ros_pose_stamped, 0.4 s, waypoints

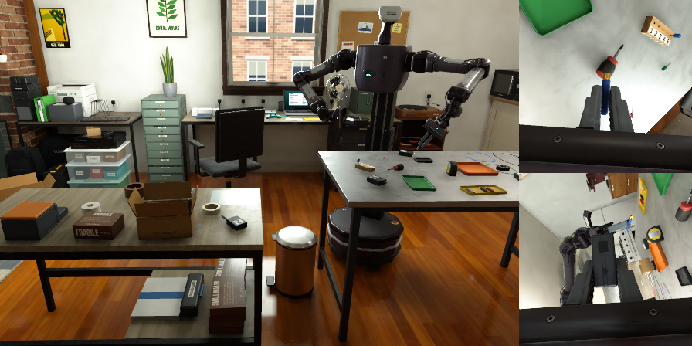R 428 11 306, 12 99 -4, -22 -2 -98, 24. L 433 360 231, 8 -51 -85, 3 -85 52, 9. Base. Camera 2336 673 710, -78 -53 -34, -57 82 1
right_pose: {position: {x: 0.4285, y: 0.0105, z: 0.3061}, orientation: {x: -0.712, y: 0.120, z: 0.032, w: 0.691}}
right_gripper: {position: 0.0235}
left_pose: {position: {x: 0.4333, y: 0.3604, z: 0.2313}, orientation: {x: 0.962, y: 0.025, z: 0.036, w: 0.268}}
left_gripper: {position: 0.0087}
base: {forward: 0.0000, left: 0.0000, turn_left: 0.000}

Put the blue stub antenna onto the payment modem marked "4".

right_pose: {position: {x: 0.4280, y: 0.0105, z: 0.3056}, orientation: {x: -0.712, y: 0.123, z: 0.030, w: 0.691}}
right_gripper: {position: 0.0000}
left_pose: {position: {x: 0.4025, y: 0.2585, z: 0.2720}, orientation: {x: 0.898, y: -0.081, z: -0.037, w: 0.430}}
left_gripper: {position: 0.0003}
base: {forward: -0.0001, left: 0.0002, turn_left: 0.000}
